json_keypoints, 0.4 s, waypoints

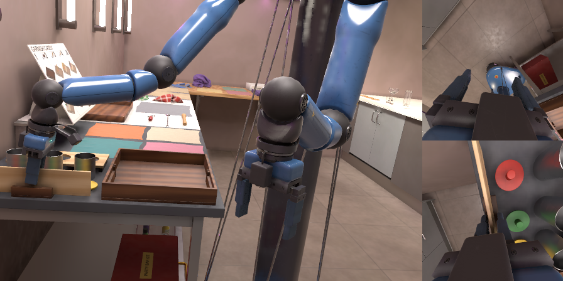R 656 -334 902, 13 -11 -98, -67 -75 0, 22. L 497 269 984, 0 0 -100, 0 -100 0, 94. Base. Camera 1032 581 1286, -73 -63 -26, -67 74 10
{"right": {"points": [640.4, -320.3, 1019.9, 670.0, -318.2, 901.7, 642.1, -349.6, 901.6]}, "left": {"points": [496.6, 269.4, 1103.8, 496.5, 212.4, 983.8, 496.5, 326.4, 983.9]}, "base": [0.0, 0.0, 0.000]}

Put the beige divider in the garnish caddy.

{"right": {"points": [641.2, -319.4, 1020.5, 663.6, -325.5, 902.4, 650.3, -340.4, 902.3]}, "left": {"points": [496.4, 269.4, 1103.9, 496.4, 212.4, 983.9, 496.4, 326.4, 983.9]}, "base": [0.1, 0.1, 0.000]}
